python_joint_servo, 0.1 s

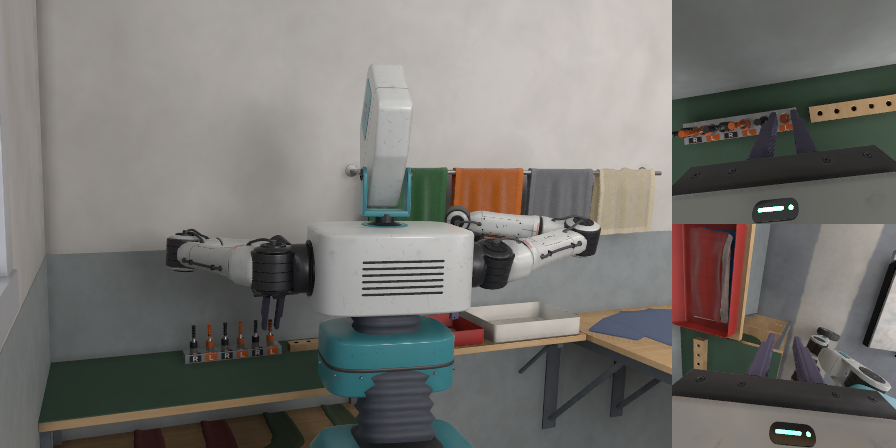R joints 112 72 -96 139 -82 92 -36, 327 -268 170, 14 -2 -99, -97 -22 -13, 34. L joints 89 39 -94 99 -113 78 -109, 565 186 84, 37 5 -93, 14 -99 0, 25. Torso joints 330. Base. Camera -1199 391 609, 97 -22 -13, -22 -98 2
right.servo_j([1.961, 1.264, -1.680, 2.421, -1.431, 1.614, -0.634])
right.gripper.move(0.034)
left.servo_j([1.551, 0.683, -1.641, 1.731, -1.965, 1.358, -1.903])
left.gripper.move(0.025)
torso.move(0.330)
base.move(0.000, 0.000, 0.000)

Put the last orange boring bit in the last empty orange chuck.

left.servo_j([1.554, 0.689, -1.640, 1.746, -1.964, 1.363, -1.896])
